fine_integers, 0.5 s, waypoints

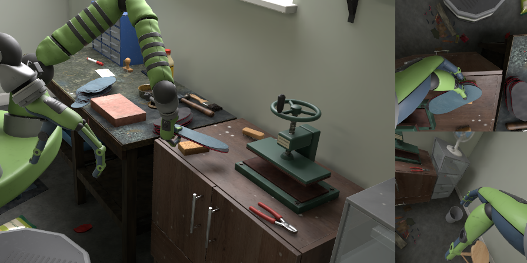R 448 -370 359, 0 0 -100, 100 0 0, 118, tips 15 -28 141, 23 110 144, 6 110 144. L 542 351 111, 23 85 -48, 12 47 88, 6, tips 13 -30 146, 25 -49 143, 6 -54 144. Camera 824 -1127 849, -13 89 -44, 98 17 7
44791,-36991,35930,-22203,-22216,33,11810,1510,-2775,14082,2315,11017,14383,616,11044,14375,54249,35105,11085,3311,25682,15167,580,1317,-3048,14619,2474,-4905,14302,553,-5352,14429

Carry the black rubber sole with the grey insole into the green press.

44809,-36981,35920,-22203,-22231,19,11810,1507,-2774,14083,2316,11015,14384,617,11042,14376,63667,26027,9868,5486,24427,14613,0,2215,-6248,14218,1955,-3163,13410,504,-3982,13737
